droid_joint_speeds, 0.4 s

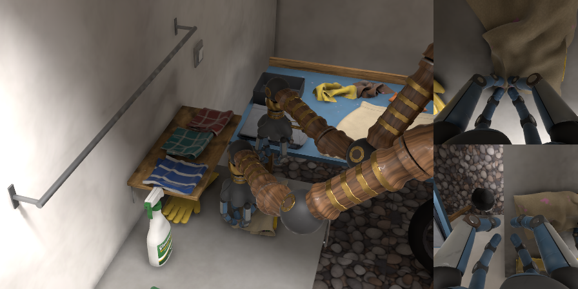R joints -50 33 88 98 -33 -97 -87, 598 -339 1007, 0 0 -100, 71 70 0, 38, tips 0 -29 179, 28 0 179, 0 29 179, -29 0 179. L joints 10 43 -79 66 43 -79 96, 642 -64 928, -1 0 -100, -77 -64 0, 19, tips 0 19 179, 18 0 178, 0 -19 178, -19 0 179. Torso joints 665. Base. Camera 279 1205 2206, 26 -76 -59, -95 -32 -1

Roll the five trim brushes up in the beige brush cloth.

[0.00, 0.00, 0.00, 0.00, 0.00, 0.00, 0.00, 0.80, 0.000, 0.000, 0.000, 0.000, 0.000, 0.000, 0.000, 0.000, 0.000, 0.000, 0.000, 0.000, 0.00, 0.00, 0.00, 0.00, 0.00, 0.00, 0.00, 1.00, 0.000, -0.017, -0.001, -0.014, 0.001, -0.001, 0.001, 0.013, -0.001, 0.016, 0.000, 0.001, 0.000, 0.000, 0.000, 0.000]
